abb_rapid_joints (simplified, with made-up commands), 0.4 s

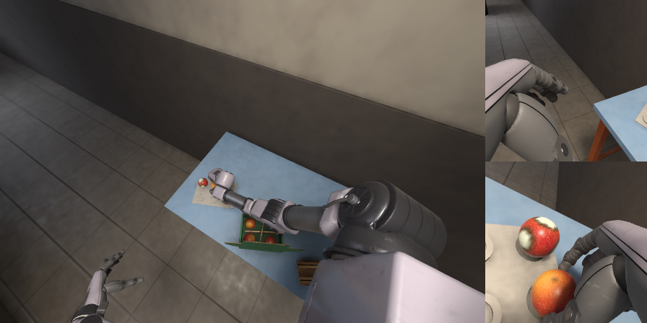R joints 18 4 47 -16 -30 31, 546 -349 49, 0 0 -100, 94 -34 0, 34, tips 15 12 125, 23 77 126, 5 44 73, -11 40 64, -27 38 58. L joints 10 -2 106 32 -79 10, 523 129 298, -8 -58 -81, -99 12 1, 96, tips 15 12 123, 26 -105 124, 5 -106 125, -16 -106 122, -40 -102 103. Torso joints 702. Base. Head -60 58. Camera 195 -59 980, 27 -45 -85, -86 -51 0
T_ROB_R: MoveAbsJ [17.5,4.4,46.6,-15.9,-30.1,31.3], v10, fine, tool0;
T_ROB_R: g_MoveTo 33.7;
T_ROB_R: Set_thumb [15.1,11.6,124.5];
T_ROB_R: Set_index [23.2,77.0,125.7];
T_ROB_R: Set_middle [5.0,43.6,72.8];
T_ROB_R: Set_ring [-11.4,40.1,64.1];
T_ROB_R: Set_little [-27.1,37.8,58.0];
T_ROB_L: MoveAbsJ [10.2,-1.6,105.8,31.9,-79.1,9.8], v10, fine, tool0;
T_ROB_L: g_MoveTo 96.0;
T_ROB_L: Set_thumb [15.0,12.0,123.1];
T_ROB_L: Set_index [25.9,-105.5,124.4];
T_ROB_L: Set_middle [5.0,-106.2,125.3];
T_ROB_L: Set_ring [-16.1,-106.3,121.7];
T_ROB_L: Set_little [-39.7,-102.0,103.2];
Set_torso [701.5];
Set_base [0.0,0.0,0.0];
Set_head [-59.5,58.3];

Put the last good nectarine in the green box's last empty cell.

T_ROB_R: MoveAbsJ [14.7,4.7,55.9,-12.8,-36.3,28.0], v100, fine, tool0;
T_ROB_R: g_MoveTo 17.1;
T_ROB_R: Set_thumb [15.9,24.1,123.4];
T_ROB_R: Set_index [22.2,64.5,123.5];
T_ROB_R: Set_middle [5.0,43.6,68.9];
T_ROB_R: Set_ring [-11.4,40.1,59.6];
T_ROB_R: Set_little [-27.1,37.8,54.5];
T_ROB_L: Set_index [25.9,-105.4,124.4];
Set_base [-0.1,0.0,0.0];
